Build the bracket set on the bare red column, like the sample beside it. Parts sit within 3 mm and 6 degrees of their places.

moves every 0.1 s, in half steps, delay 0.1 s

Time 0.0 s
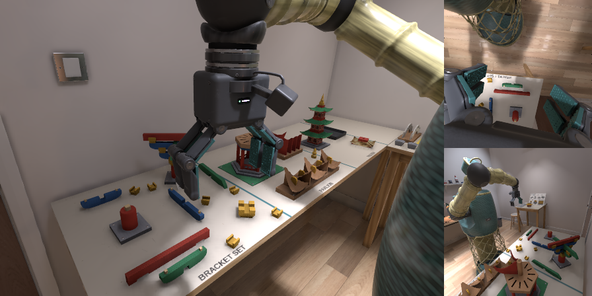C522 R503541325500600499414499449112e570472425

hold
R500498500
R500490500e500490500
R500480500e500480500
R500472498e500472500
R500466498e500466500
R500456500e500458500
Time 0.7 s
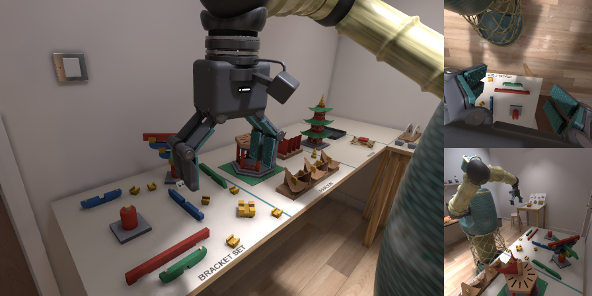C522 R503537325500600499414499449112e570468425

R500448500e502454500
R500450500e502454500
R500456500e500456500
R500456500e500456500
R500456498e500456500
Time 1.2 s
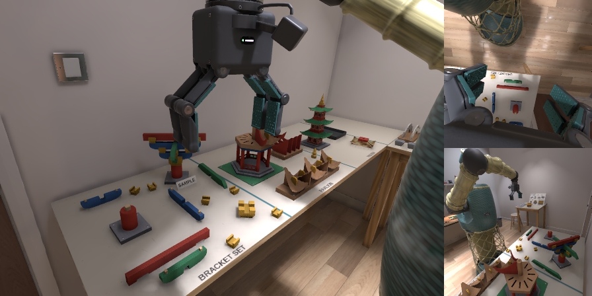C522 R503524325500600499414499449112e570456425

R500458498e500458500
R500462500e500460500
R500460500e500460500
R500460500e500460500
R500458500e500460500
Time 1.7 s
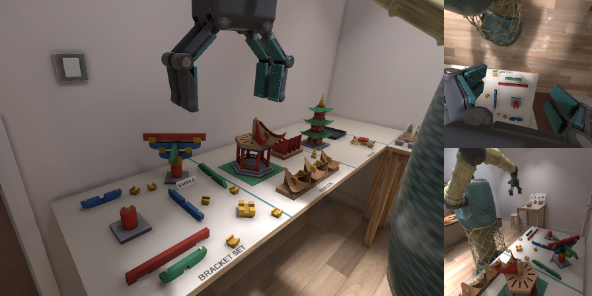C522 R503513325500600499414499449112e570444425

R500462500e500460500
R500460500e500460500
R500460500e500460500
R500460500e500460500
R500460498e500460500
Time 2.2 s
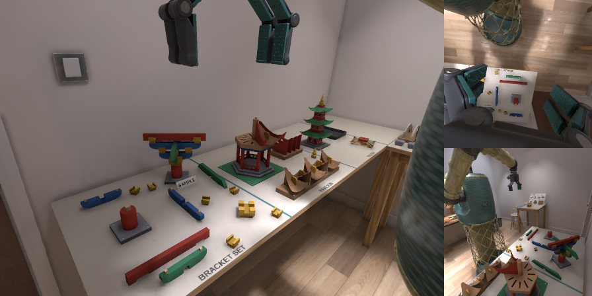C522 R503501325500600499414499449112e570433425

R500460498e500460500
R500462500e500460500
R500462500e500460500
R500460500e500460500
R500458500e500460500
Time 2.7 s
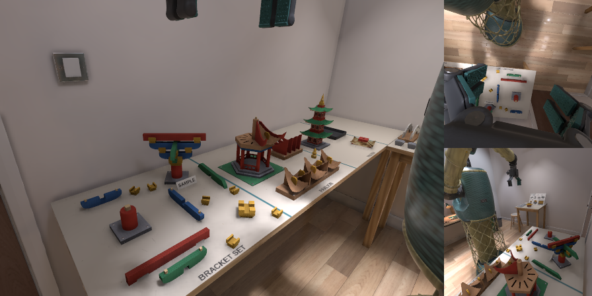C522 R503490325500600499414499449112e570422425

R500460500e500462500
R500462500e500462500
R500468500e498464501
R500476500e496468501
R500486498e498480500
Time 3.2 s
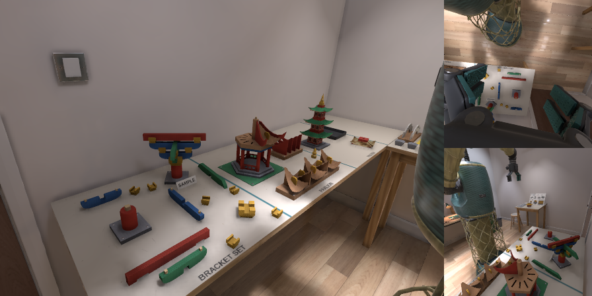C522 R503480325500600499414499449112e570411425

hold
hold
hold
hold
R501502502
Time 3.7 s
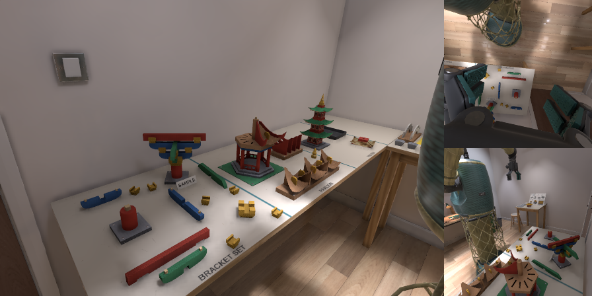C522 R503478325500600499414499449112e570409425

R505518514500504500500
R507536529500506500492
R511558546500510500500
R514574559500512500488
R517580564500514500500
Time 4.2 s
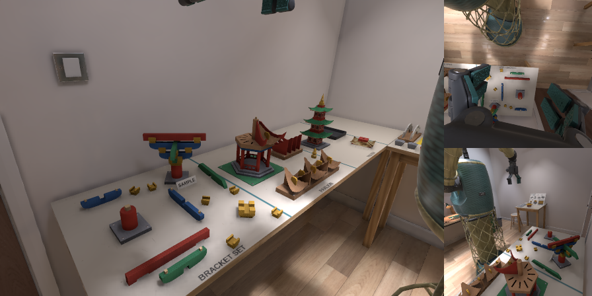C522 R505488333500600500411500454101e572412430

R517580564500514500492
R517582562500514500500
R517582562500514500491
R515580564502514500500
R515582564502514500491
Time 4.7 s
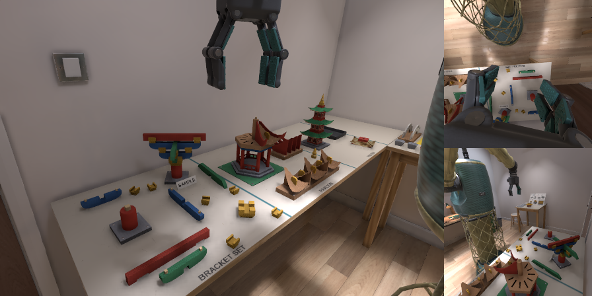C522 R509511350500600499406499466080e580422442

R517582564500514500500
R517580562500514500500
R517580562502514500500
R515580562502514500500
R515580562500514500500
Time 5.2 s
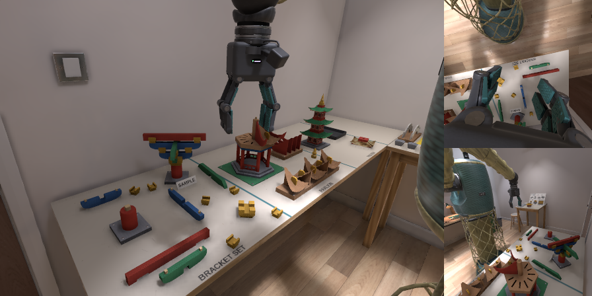C522 R514535368500600500402500479071e588433452

R515580562500514500500
R517580564502512500500
R517582564502514500500e529550526
R515582562500514500500e530554526
R517582562500514500500e530550522
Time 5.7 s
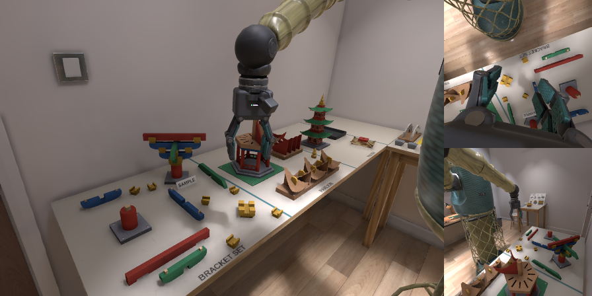C522 R518557386500600499400500493071e596446460

R517582564502514500500e528548519
R517580564502514500500e529548518
R515580562500512500500e531548518
R516582560500512500500e527550515
R515582555502508500500e522548512
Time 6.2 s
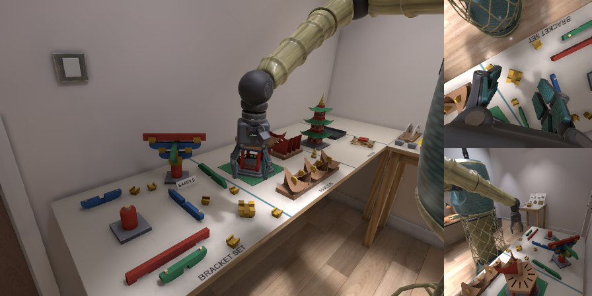C522 R522580404500600499400500505072e605460466

R512580544502504500500e515550508
R507570529
R503560513500502500500
R501544504
R500532502
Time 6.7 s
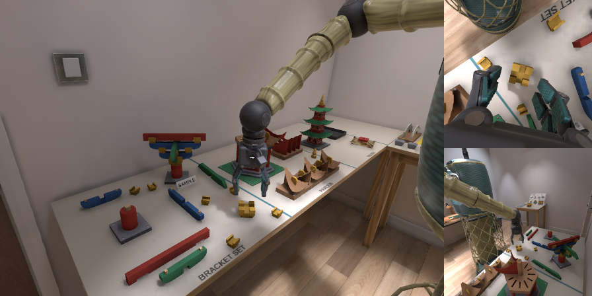C522 R525600413500600499400500509071e607473467

R500522498
R500512500
R500506500
hold
hold
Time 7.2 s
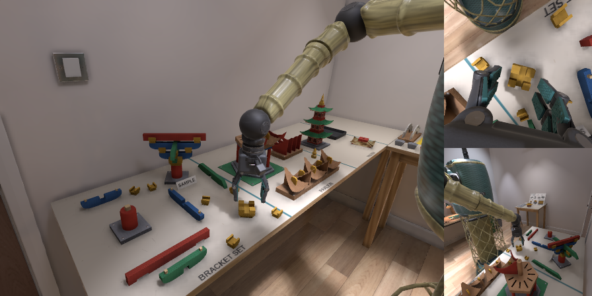C522 R525605413500600500400500509071e606477467

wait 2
R494520499500498500500
R490540498500496500500
R491546496500496500500
R494540499e489534493
R498532500502498500500
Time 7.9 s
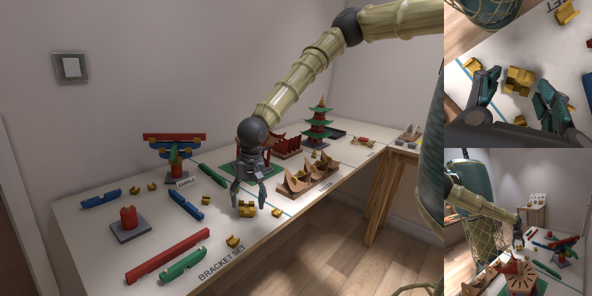C522 R523612412500600500400500507072e603481466

R502524500
hold
R500502498
hold
R500500500500500500476
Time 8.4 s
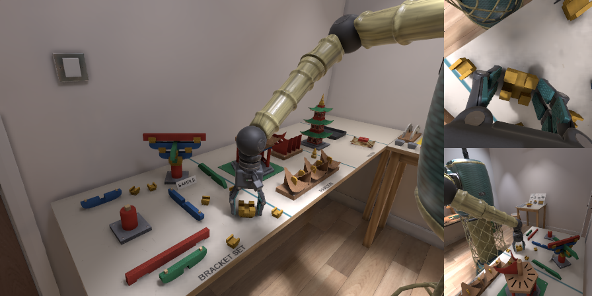C522 R523617412500600500400500506072e602485465

R500500500
hold
hold
hold
hold
R500476502500502500500
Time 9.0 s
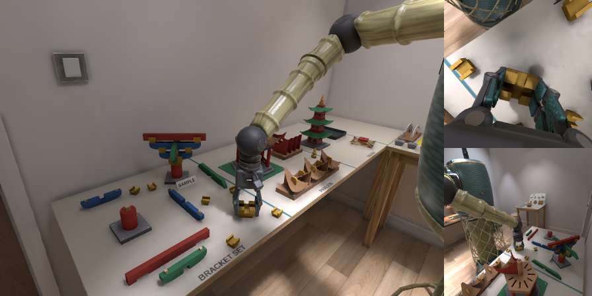C522 R523617412500600500400500506051e602485465

R499450506500504500500
R499428520500514500500
R500416533498524500500e539448516
R497418545498530500500e541452517
R497426551500534500500e542456513
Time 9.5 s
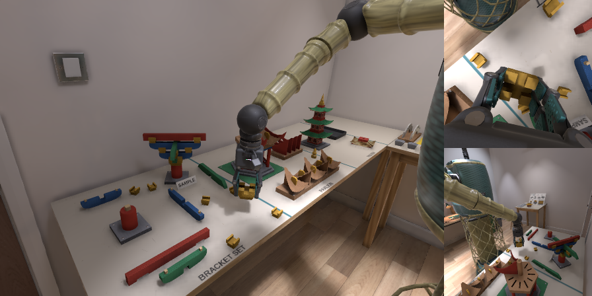C522 R523600418500600500402500519051e608475467

R495430552500536500500e537462509
R497432553500536498500
R496432555500536500500
R499432553500536500500
R499432553500536500500
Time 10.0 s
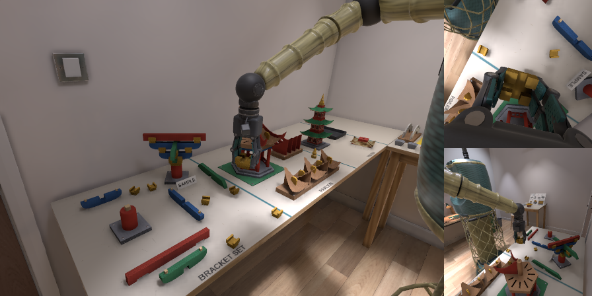C522 R522581433500600500414500552051e619464470

R497432553500536500500
R497438553500536498500
R495442552500536498500
R497450553502536500500
R496458555502536500500e522486502
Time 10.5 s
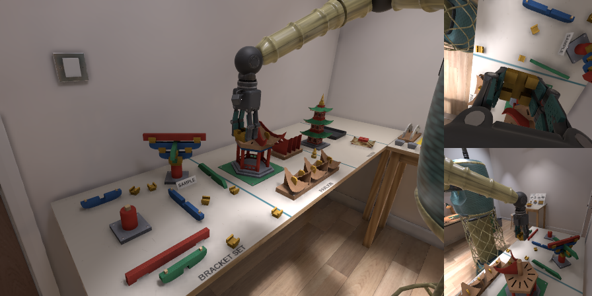C522 R521563448500600500437500578051e627454471

R497464553500536500500
R496468555500536500500
R496470555500536500500
R497470553500536500500
R497470551502532500500
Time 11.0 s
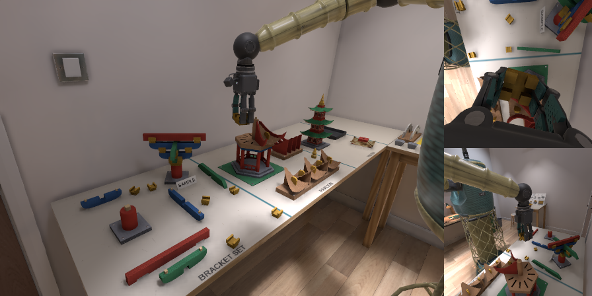C522 R520554463500600499468501595051e631450471

R497472551502526499500
R498478541500518498500
R497482528500512500500
R498488518502506500500
R499492510502504500500
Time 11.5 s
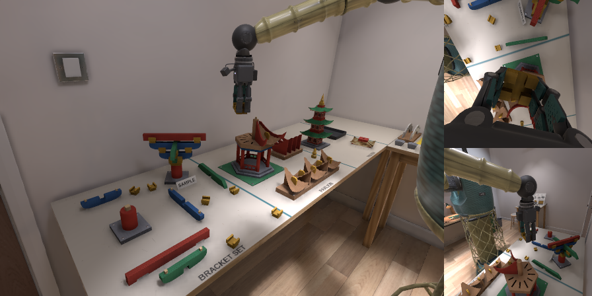C522 R520547474500600500487500599051e633447471

R499498504
R500500502
hold
hold
hold
B500500503
